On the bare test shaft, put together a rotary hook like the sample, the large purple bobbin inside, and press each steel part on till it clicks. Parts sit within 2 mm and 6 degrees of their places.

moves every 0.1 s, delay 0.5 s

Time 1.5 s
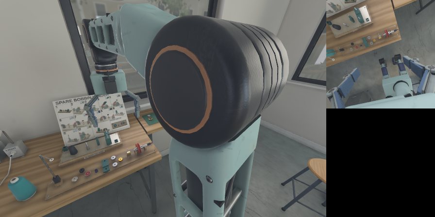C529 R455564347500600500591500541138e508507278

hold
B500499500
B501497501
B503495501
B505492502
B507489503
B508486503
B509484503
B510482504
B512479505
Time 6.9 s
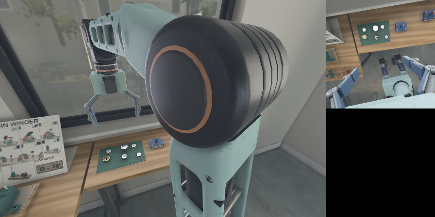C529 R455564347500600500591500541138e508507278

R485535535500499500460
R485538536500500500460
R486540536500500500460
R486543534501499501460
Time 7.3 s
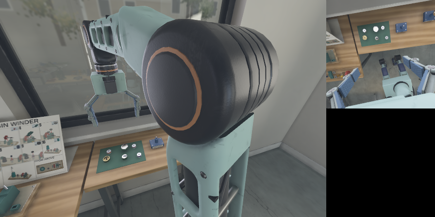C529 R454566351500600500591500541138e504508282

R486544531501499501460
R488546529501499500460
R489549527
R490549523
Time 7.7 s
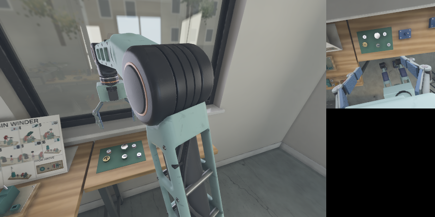C529 R448579364500600499591500542120e497512292

R492550519
R494549514
R496542508501499501500
R498534504
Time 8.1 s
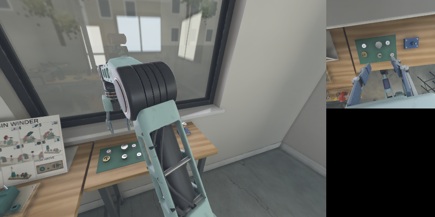C529 R442600380501600499590500543055e487521308

R499523501
R500515500500500500500
R500507500
hold
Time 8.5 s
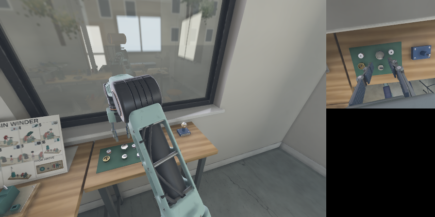C529 R439619387501600499590500543052e482527314

hold
hold
hold
R499502500
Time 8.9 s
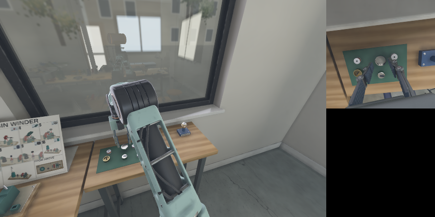C529 R439631388500600500590500544052e480531318

R499504501
R499507501
R500509501
R500509500
R500508500
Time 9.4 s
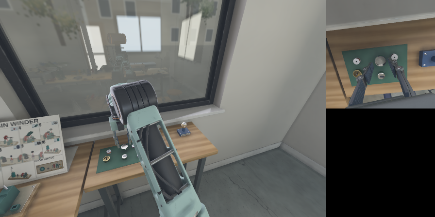C529 R439631388500600500590500544052e480531318

R500506500
R500504500
hold
hold
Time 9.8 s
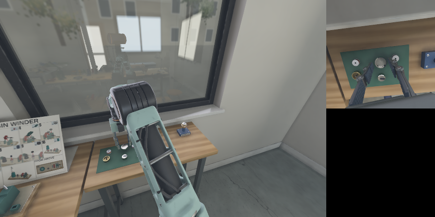C529 R438634389500600500590500544052e480532319

R500500500500500500478
hold
hold
hold
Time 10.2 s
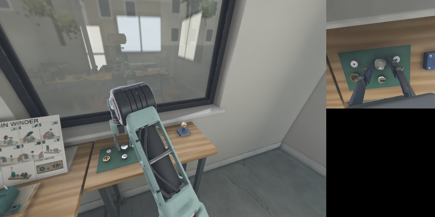C529 R438636389500600500590500544052e479533319

hold
hold
hold
hold
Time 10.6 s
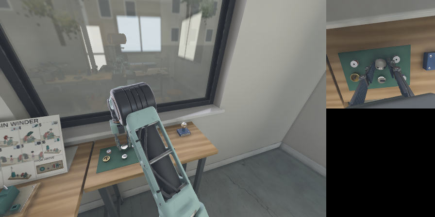C529 R438636389500600500590500544041e479533319

R502491500
R506482501
R518473504500501500500
R530470508500502500500
R541470510500503500500
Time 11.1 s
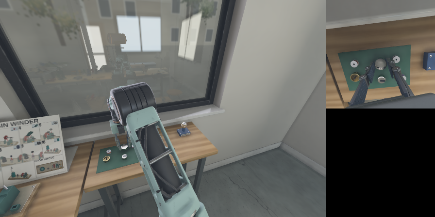C529 R438636389500600500590500544040e479533319

R548475511499503500500
R552480513499503500500
R553485513500503500500
R552489512500503500500
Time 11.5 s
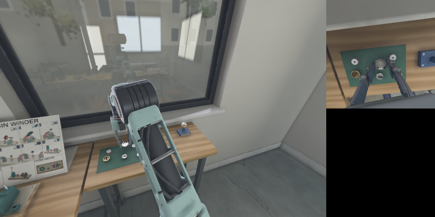C529 R442630389500600500590500544040e482530317

R549493511500502499500
R542500510500502499500
R532506508500503500500
R518510505
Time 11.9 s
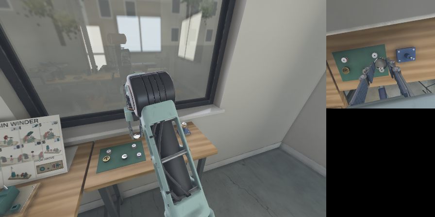C529 R462619394500600500592501540040e492524316

R507511501
R501507500
hold
hold
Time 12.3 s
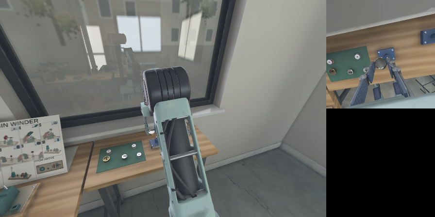C529 R484616399499600500593501536040e501522317

hold
hold
hold
hold
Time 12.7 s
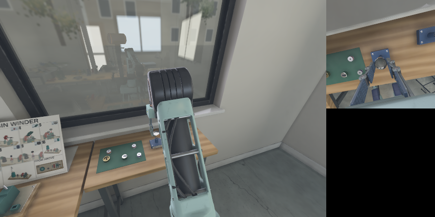C529 R488620400500600500594501535040e501523318

hold
R500501500500500499500
R500503500
R500505500
R500505500
R500505500
R500505500
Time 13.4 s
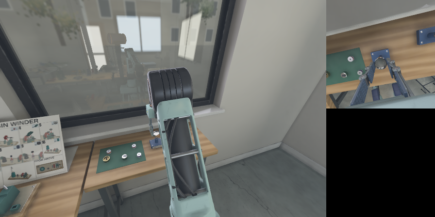C529 R488620400500600500594500535040e501523318

R500505500
R500505500
R500505500
R500505500
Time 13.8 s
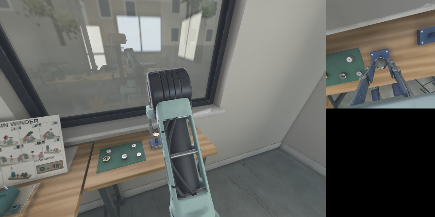C529 R487622400501600500594500535040e500524318

R500505500
R500507500
R500509500500500500500
R500512500
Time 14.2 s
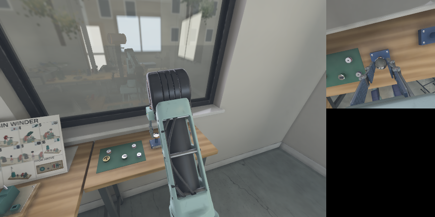C529 R487624400500600500594500535040e500524319

R500514500
R499515500
R499517500
R499501501
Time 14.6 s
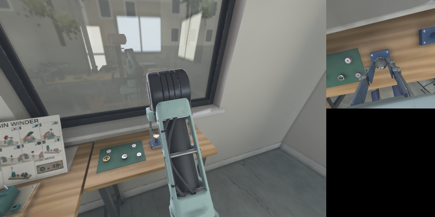C529 R487624400500600500594500535040e500524319

hold
hold
hold
hold
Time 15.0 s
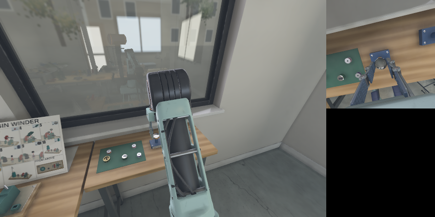C528 R487625401500600501594500535040e500524320

hold
R499499500
R499497500
hold
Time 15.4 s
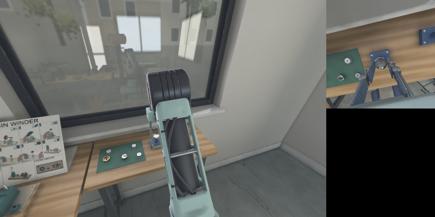C529 R487624400501600500594499535040e500524319

hold
R499498500500500501518
R499499500
R501501500500500500500
R501501500
hold
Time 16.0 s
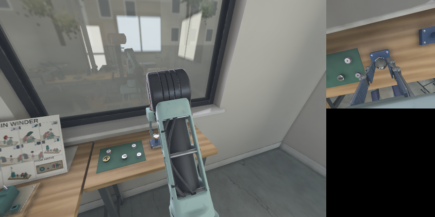C529 R488625400501600500594499535040e500524318

hold
hold
hold
R500501500500500500472
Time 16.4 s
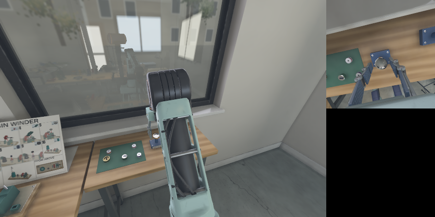C529 R487624400500600500594500535058e500524319

hold
hold
hold
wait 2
R500500499500499500500
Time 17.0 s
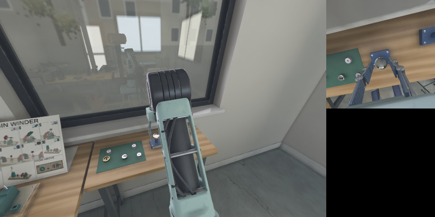C529 R487624400500600500594500535044e500524319

R500500499500498500500
R500500499500496500500
R500500500500500500500
hold
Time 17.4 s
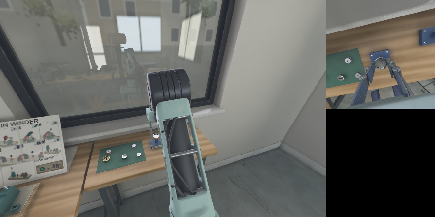C529 R487624400500600500594500535040e500524319

hold
hold
hold
hold
R500498500
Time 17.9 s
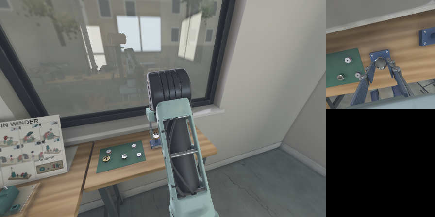C529 R488624400500600500594500535040e500524319

R500497500
R500494500
R500492500
R500489500
R500487500
R500490500500499500500
R500497500499496500500
R500497499500494500500
R500497499500493500500
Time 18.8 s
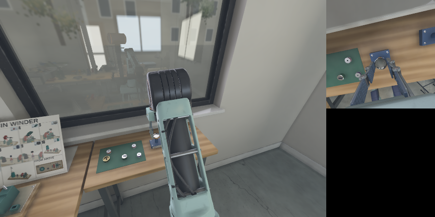C529 R488624399500600500594500535040e501523318

R500498500500493500500
hold
R500501500500498500500
hold
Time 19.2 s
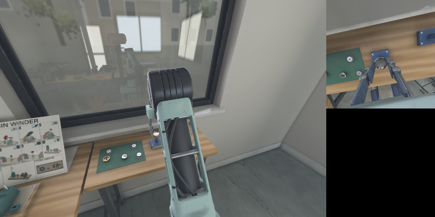C529 R487620400500600500593500537040e501523318

hold
hold
hold
hold
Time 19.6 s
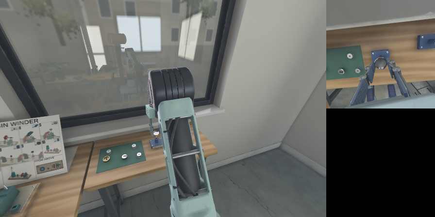C529 R487619400500600501589500545040e501523317

R500501499
R500502499501501500500
R500503500
R500504500
R500505500
R500505500
R500505500
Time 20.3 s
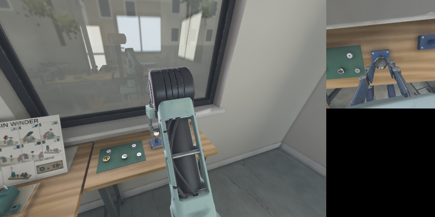C529 R487620400500600501589500546040e502523317

R500505500
R500505500
R500505499
R500505499
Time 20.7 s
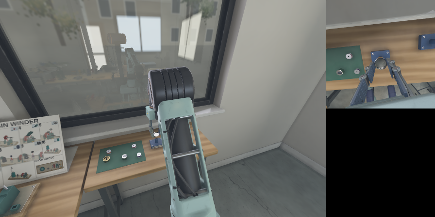C529 R488622400500600502589499545040e501523317

R500505500
R500507500
R500509500
R500512499
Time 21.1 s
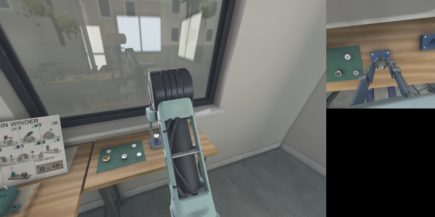C529 R488624400500600502589499545040e501523318

R500514499
R500515499
R500501501500500500500
hold
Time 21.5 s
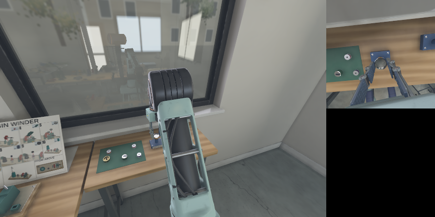C529 R487624400500600502589499545040e501523319

R500501500
hold
hold
hold
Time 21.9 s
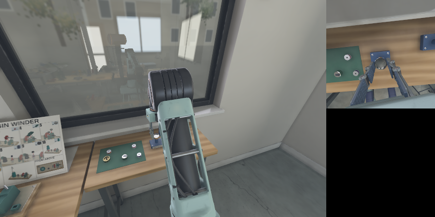C528 R487625400500600503589499545040e501523319

R500501500499500499500
R500499500
R500497499
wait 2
R500498499500500500518
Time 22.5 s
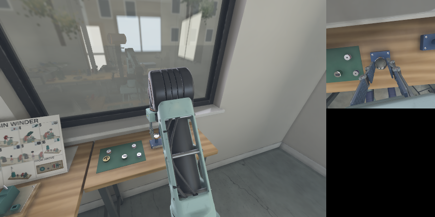C529 R488624400500600503589499545040e501523318

R500499499
R500500500
hold
hold
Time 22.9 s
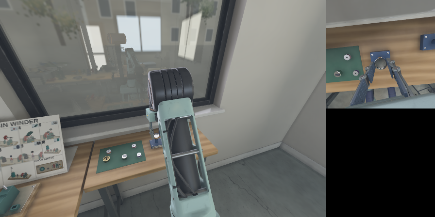C529 R488624400500600502589499545040e501523317

hold
hold
hold
R497492499
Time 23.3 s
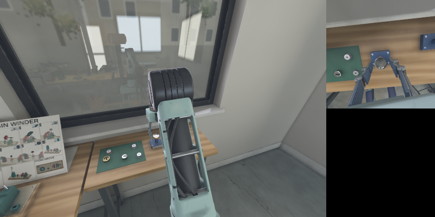C529 R488625400500600502589499545058e501523318

R492484496
R478482490
R463485484500502500494
R453490480499503500500
R450496477499503500500
R449502478499503500500
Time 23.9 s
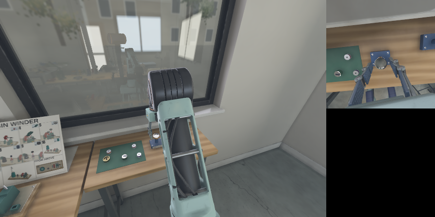C529 R487622399500600502589499545058e501522316

R448504477500504500500
R449507478500504500500
R450509477499503500500
R448511477499503501500
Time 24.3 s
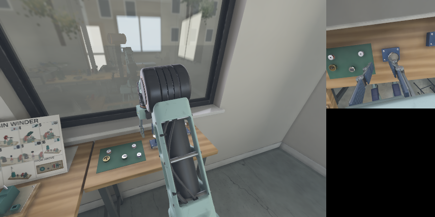C529 R473617394500600502590499543052e497521313

R449513478500503501500
R452516479500503500500
R456518481499503500500
R465519484499503501500
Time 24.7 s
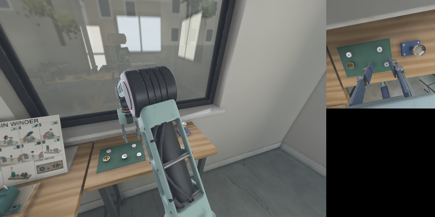C529 R448619383501600501593499538052e487522309

R475519489500503501500
R486517494
R494513498500501501500
R500507500
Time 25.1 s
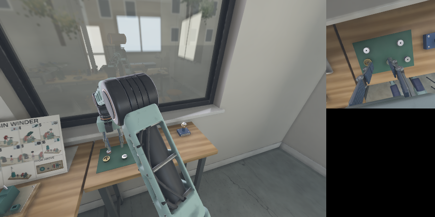C529 R429624374501600501594499534052e479525309

hold
hold
hold
hold
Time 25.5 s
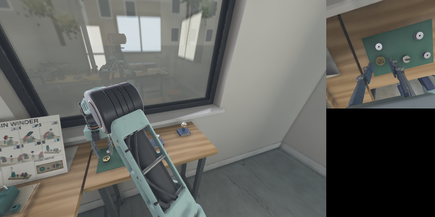C529 R417633369501600500595499530052e472530310

R501503500
R501506499
R501509499
R500509500
